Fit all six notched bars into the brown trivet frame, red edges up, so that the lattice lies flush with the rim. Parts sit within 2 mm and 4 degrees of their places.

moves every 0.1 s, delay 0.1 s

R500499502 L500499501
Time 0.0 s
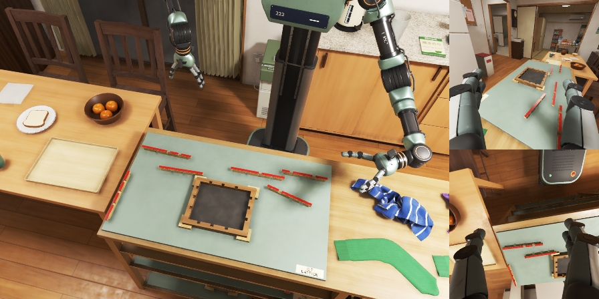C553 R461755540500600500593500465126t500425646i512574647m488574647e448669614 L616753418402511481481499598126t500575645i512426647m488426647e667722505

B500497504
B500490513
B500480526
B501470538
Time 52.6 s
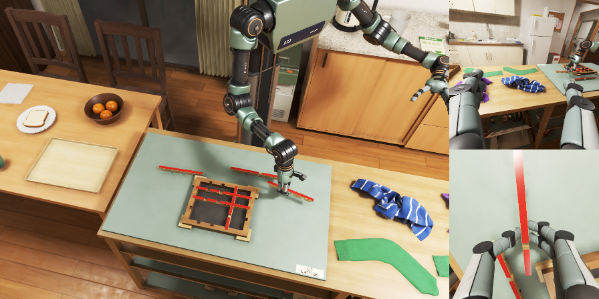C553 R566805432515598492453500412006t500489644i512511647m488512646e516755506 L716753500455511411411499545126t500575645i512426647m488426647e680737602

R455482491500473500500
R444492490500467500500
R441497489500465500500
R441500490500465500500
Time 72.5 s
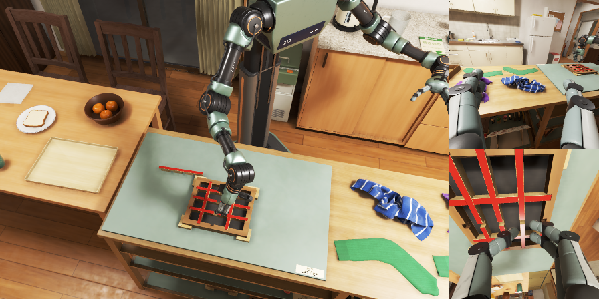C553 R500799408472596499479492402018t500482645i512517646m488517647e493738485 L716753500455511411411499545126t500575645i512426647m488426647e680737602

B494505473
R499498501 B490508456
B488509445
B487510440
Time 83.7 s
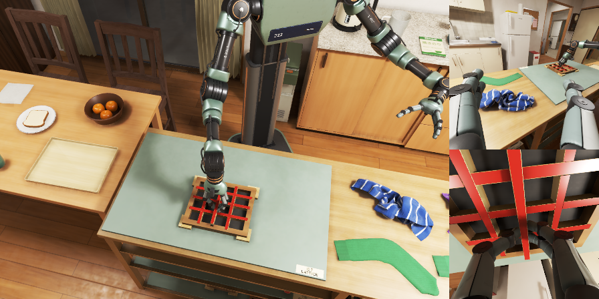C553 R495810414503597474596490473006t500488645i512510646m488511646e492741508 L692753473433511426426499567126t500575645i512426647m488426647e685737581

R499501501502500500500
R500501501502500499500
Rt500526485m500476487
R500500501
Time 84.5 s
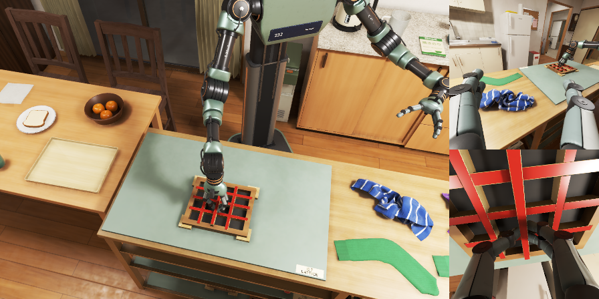C553 R495811414504597476596490473006t500488645i512510646m488511646e493740506 L692753473433511426426499567126t500575645i512426647m488426647e685737581

hold
hold
R499502501
R499499501
R499498501
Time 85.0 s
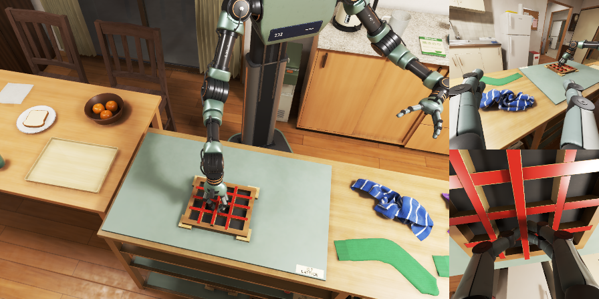C553 R495811414504597477596490473006t500488645i512510646m488511646e493740506 L692753473433511426426499567126t500575645i512426647m488426647e685737580

hold
hold
hold
hold
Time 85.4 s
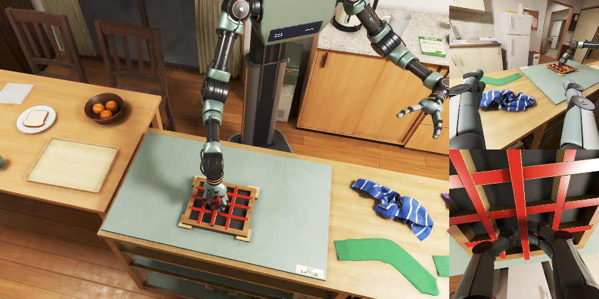C553 R495811414503597477596490473006t500488645i512510646m488511646e493740506 L692753473433511426426499567126t500575645i512426647m488426647e685737581

R500499501501500501500
hold
hold
R500499502
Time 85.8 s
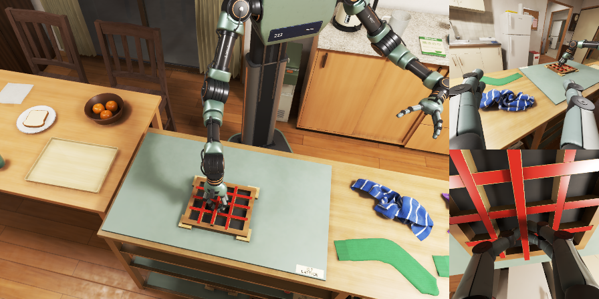C553 R495811414503597478596491473006t500488645i512510646m488511646e493740506 L692753473433511426426499567126t500575645i512426647m488426647e685737581

R500500502
R499502502
R500503501
R500505501
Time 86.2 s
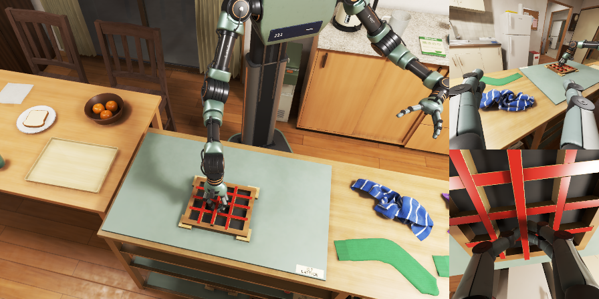C553 R495811414503597478596491473006t500488645i512510646m488511646e493740506 L692753473433511426426499567126t500575645i512426647m488426647e685737581

hold
hold
hold
R499501501
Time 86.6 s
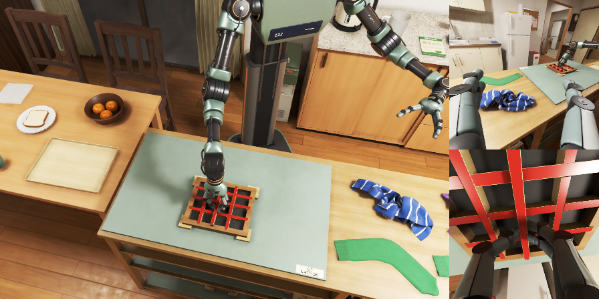C553 R495812414503597477596491473006t500488645i512510646m488511646e494740506 L692753473433511426426499567126t500575645i512426647m488426647e685737580

R499498501
hold
hold
hold
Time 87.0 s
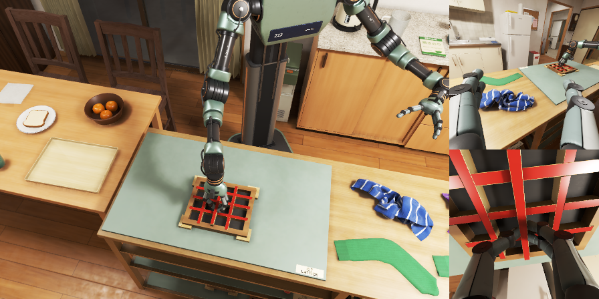C553 R495811414503597478596491473006t500488645i512510646m488511646e493740506 L692753473433511426426499567126t500575645i512426647m488426647e685737580

R500498501500500501500
hold
R500499501501500501500
R499499501
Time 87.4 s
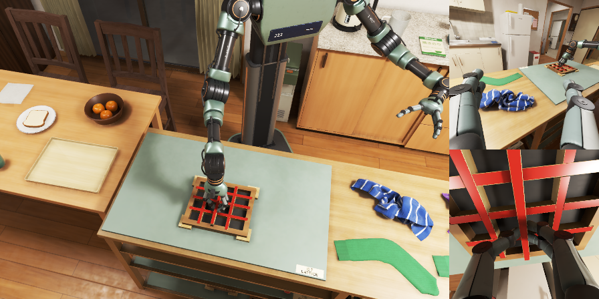C553 R495811414502598478596492473006t500488645i512510646m488511646e494740506 L692753473433511426426499567126t500575645i512426647m488426647e685737581

R499500501
R499501501
R499503501
R500505501
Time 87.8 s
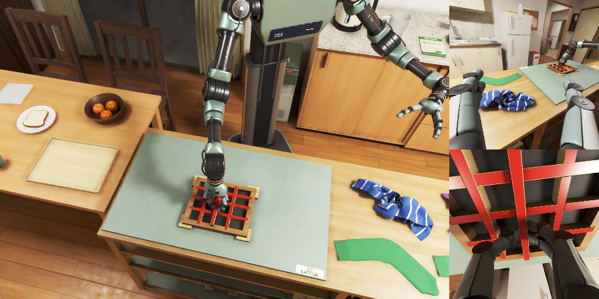C553 R495811414501598479596493473006t500488645i512510646m488511646e494740505 L692753473433511426426499567126t500575645i512426647m488426647e685737581

hold
hold
hold
R499501501
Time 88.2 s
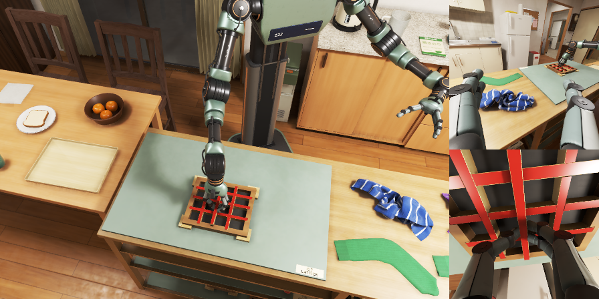C553 R495811414501598478596493473006t500488645i512510646m488511645e494739505 L692753473433511426426499567126t500575645i512426647m488426647e685737580

R499498501
R499498501
hold
hold
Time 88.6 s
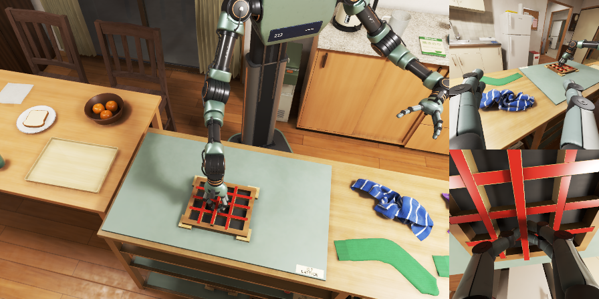C553 R495811414501598479596493473006t500488645i512510646m488511646e494740505 L692753473433511426426499567126t500575645i512426647m488426647e685737580

hold
hold
hold
R500499500
R500499500501499500500
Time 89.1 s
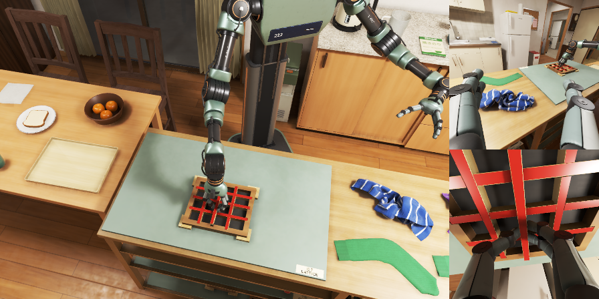C553 R495811414501598479596493473006t500488645i512510646m488511646e494740505 L692753473433511426426499567126t500575645i512426647m488426647e685737581

hold
R500500501
R500501502
R500503502
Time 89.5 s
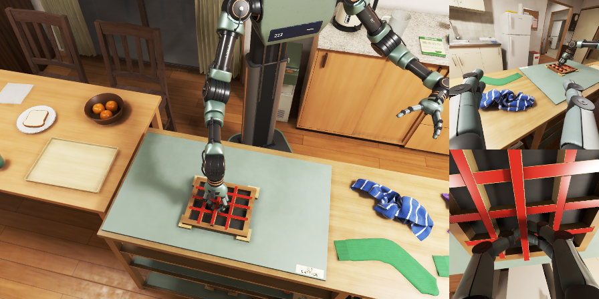C553 R495811414501598480596493473006t500488645i512510646m488511646e495739504 L692753473433511426426499567126t500575645i512426647m488426647e685737581

R500505501
hold
hold
hold
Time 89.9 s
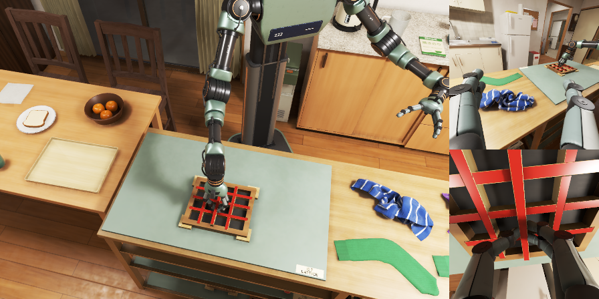C553 R495811414501598479596493473006t500488645i512510646m488511645e495739504 L692753473433511426426499567126t500575645i512426647m488426647e685737581

R500502502
R499499502
R499498501
hold
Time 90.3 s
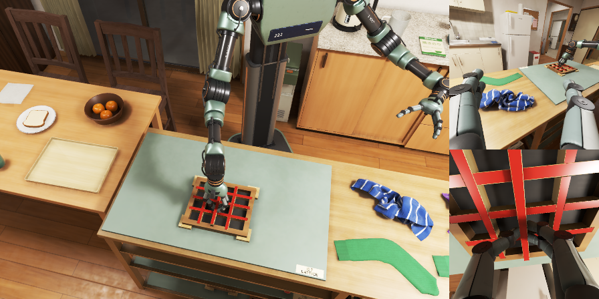C553 R495811414501598480596493473006t500488645i512510646m488511646e495739504 L692753473433511426426499567126t500575645i512426647m488426647e685737580

hold
R500499502
hold
hold
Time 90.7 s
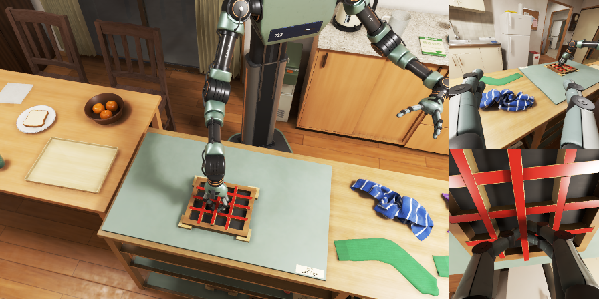C553 R495811414501598480596493473006t500488645i512510646m488511646e495739504 L692753473433511426426499567126t500575645i512426647m488426647e685737581

hold
R499499501
R499499501501500500500
hold
R499501501
R499503501
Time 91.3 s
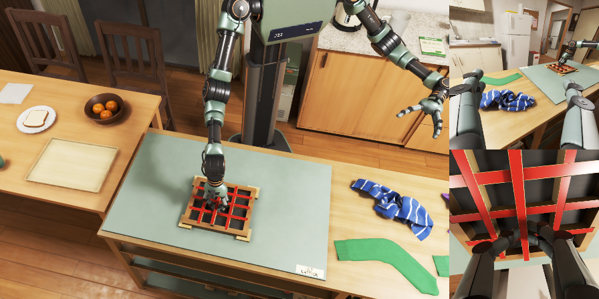C553 R495811414501598481596494473006t500488645i512510646m488511646e495739504 L692753473433511426426499567126t500575645i512426647m488426647e685737581

R499505501
hold
R499505501
Ri500477488m500478489
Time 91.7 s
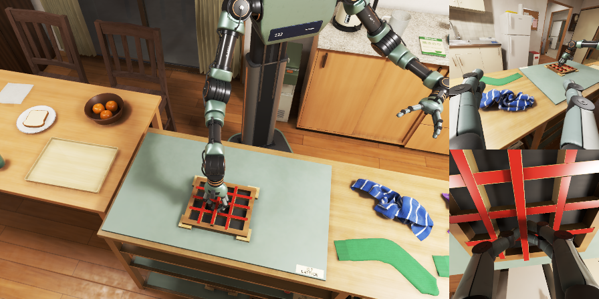C553 R495811414501598480596493473006t500488645i512510646m488510645e495738503 L692753473433511426426499567126t500575645i512426647m488426647e685737581

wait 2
R499502501
R499499501
R499498501
hold
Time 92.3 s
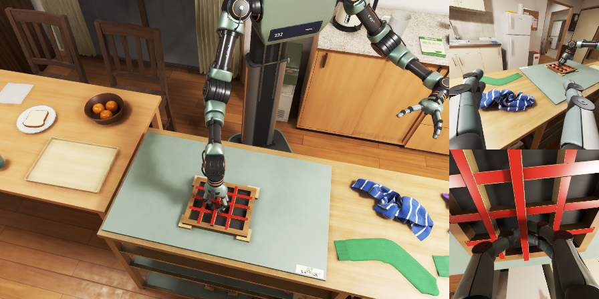C553 R495811414501598481596494473006t500488645i512510646m488511645e495738504 L692753473433511426426499567126t500575645i512426647m488426647e685737580

R499499502
hold
hold
hold
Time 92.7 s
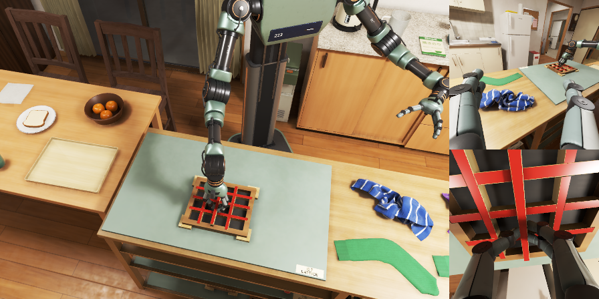C553 R495811414501598481596494473006t500488645i512510646m488511646e495739504 L692753473433511426426499567126t500575645i512426647m488426647e685737581

hold
R500499500
hold
R500500500
R500501501501500501500
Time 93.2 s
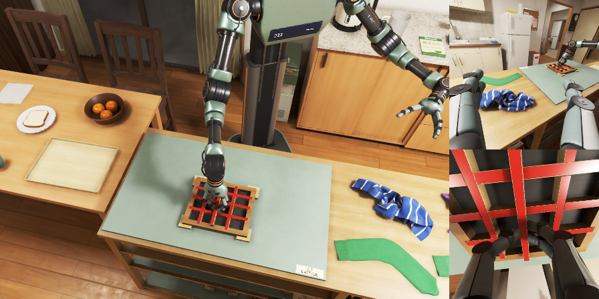C553 R495811414501598481596494473006t500488645i512510646m488511645e495738504 L692753473433511426426499567126t500575645i512426647m488426647e685737581

R500502501
R500504501500500500500
R500506501
R499506501
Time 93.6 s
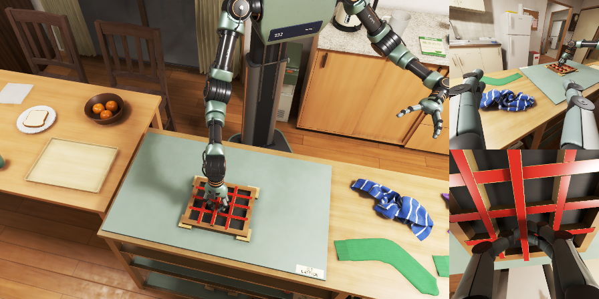C553 R495811414501598481596494473006t500487645i512510646m488510645e496738503 L692753473433511426426499567126t500575645i512426647m488426647e685737581

hold
hold
R499502501t500525487i500479489m500481491
R499500501t500519491i500484492m500485494
R499499501t500513495i500488495m500490497
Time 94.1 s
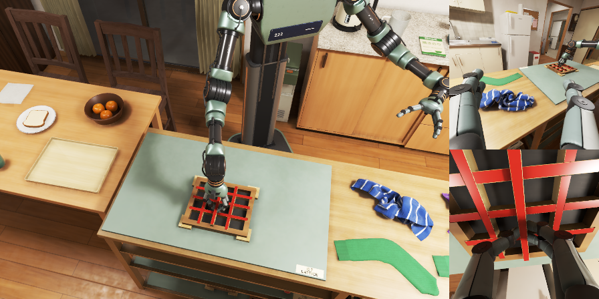C553 R495811414501598481596494474006t500487645i512510646m488510645e496738503 L692753473433511426426499567126t500575645i512426647m488426647e684737580

Rt500509497i500491496m500493498
Rt500507498i500493497m500495499
Rt500506498i500495498m500497499
Rt500505498i500496498m500498499
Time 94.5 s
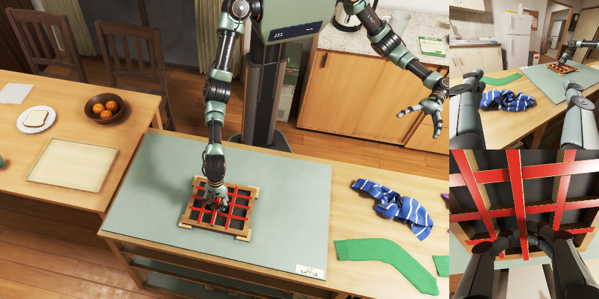C553 R495811414501598481596494473007t500486646i512510646m488511646e495738503 L692753473433511426426499567126t500575645i512426647m488426647e685737581

Ri500497499m500499500
Rt500504499i500498499
R500500503m500499500
R501500504t500503499
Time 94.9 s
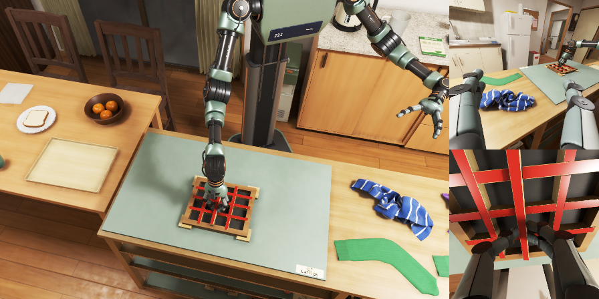C553 R495811414501598481596494473009t500485646i512510646m488511646e495738503 L692753473433511426426499567126t500575645i512426647m488426647e685737581

R501500505i500498499
R501500506m500499500
R500500506
R500499504m500499500
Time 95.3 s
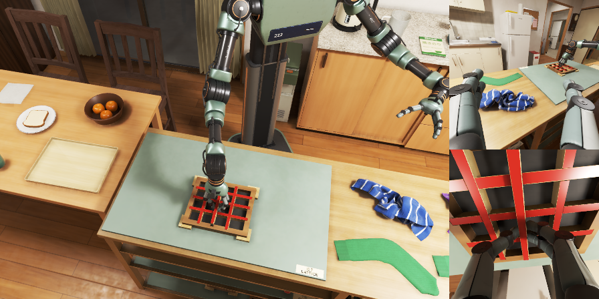C553 R495811416501598481596494473009t500485646i512511646m488512646e495740505 L692753473433511426426499567126t500575645i512426647m488426647e685737581

hold
Ri500498500
hold
hold
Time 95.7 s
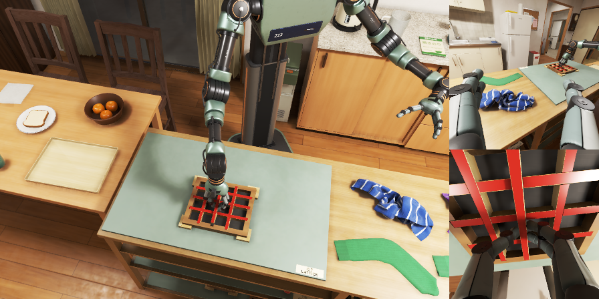C553 R495811416501598481596494473010t500485646i512511646m488512647e494740506 L692753473433511426426499567126t500575645i512426647m488426647e685737581

R499498500i500498499
R499497498
R499498496
R499498494
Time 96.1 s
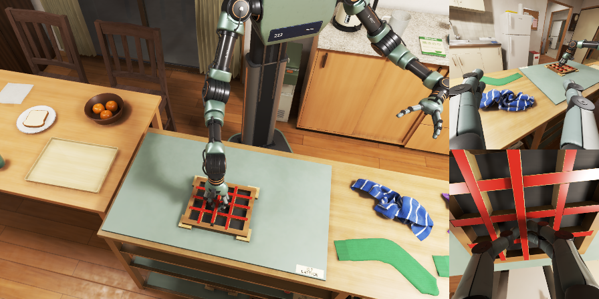C553 R495811416501598481596494473010t500485646i512511647m488512647e494740505 L692753473433511426426499567126t500575645i512426647m488426647e685737581

R499498494
R498499496t500502499i500499499
Rt500501500i500499500m500499500
Rt500499500i500501500m500501500
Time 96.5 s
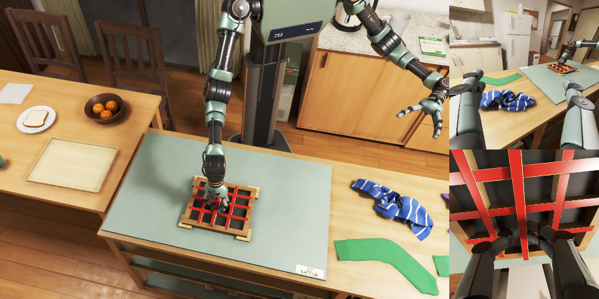C553 R495811413501598482596494473009t500485646i512511647m488512646e496738503 L692753473433511426426499567126t500575645i512426647m488426647e685737581

R499500500t500498500i500502500m500503500
Rt500496500i500504500m500504500
Ri500504500m500504500
Rm500504501
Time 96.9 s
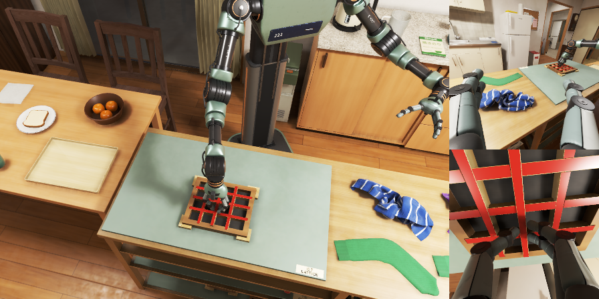C553 R495811413501598481596494473013t500483646i512513647m488513646e496737502 L692753473433511426426499567126t500575645i512426647m488426647e685737581

Rm500504501
Rm500504501
Rm500504501
Rm500504501
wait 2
R499488501m500503501
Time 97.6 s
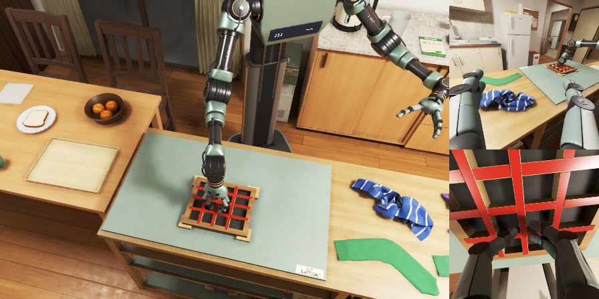C553 R495811413501598481596494473019t500481646i512516647m488517646e496737502 L692753473433511426426499567126t500575645i512426647m488426647e685737581

R500475502t500497500i500505500m500507501
R501464508t500489499i500513500m500512500
R504460517499500500500t500481499i500521500m500518499
R507471531497500500500
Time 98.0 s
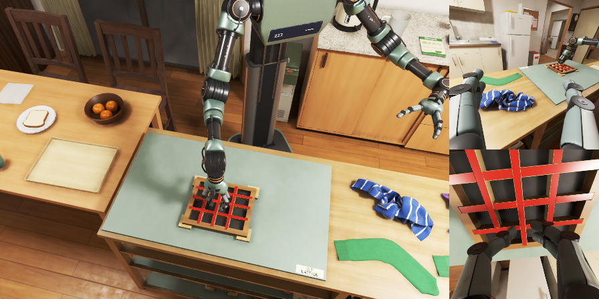C553 R495802414501598481596494473028t500477646i512520647m488523647e492739505 L692753473433511426426499567126t500575645i512426647m488426647e685737581

R511483542497500500500
R513490550497500500500t500496500m500504500
R514491553496500500500
R515492556496500500500
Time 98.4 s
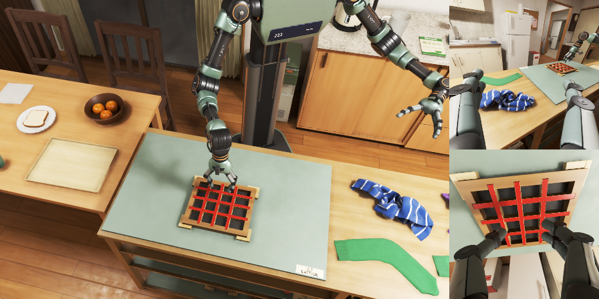C553 R499792430500597476596494474059t500462645i512537647m488537646e482745522 L692753473433511426426499567126t500575645i512426647m488426647e685737581

R515491558496500500500
R515491556496500500500
R515492555496500500500
R512493546496500500500
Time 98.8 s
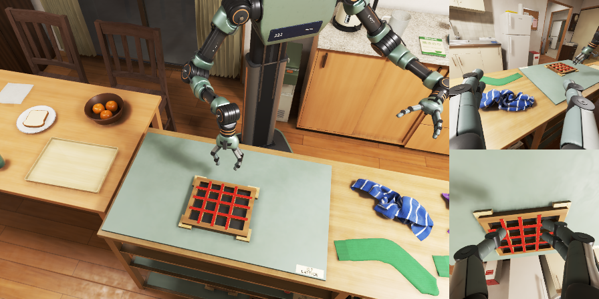C553 R506789455499595470596493474060t500461646i512537647m488538647e470746542 L692753473433511426426499567126t500575645i512426647m488426647e685737580

R509494534497500500500
R505496521
hold
R500500501
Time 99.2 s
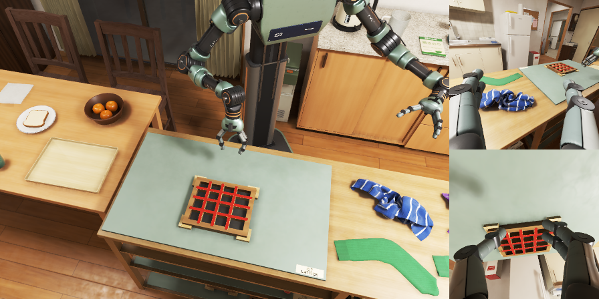C553 R511786470498594465596492474060t500461646i512537647m488538647e466745555 L692753473433511426426499567126t500575645i512426647m488426647e685737580

hold
R499499501
hold
hold
